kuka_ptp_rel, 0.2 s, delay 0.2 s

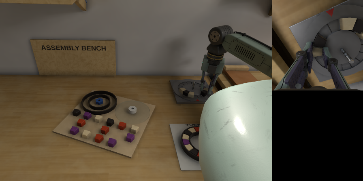R joints 52 102 -84 80 101 -98 -127, 797 -104 38, 0 0 -100, 39 92 0, 21. Torso joints 611. Base. Camera 44 261 543, 82 -5 -57, -4 -100 3

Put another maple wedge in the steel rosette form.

PTP_REL {A1 0.06, A2 0.05, A3 0.04, A4 0.13, A5 -0.02, A6 0.01, A7 0.05}
GRIP(36.2)
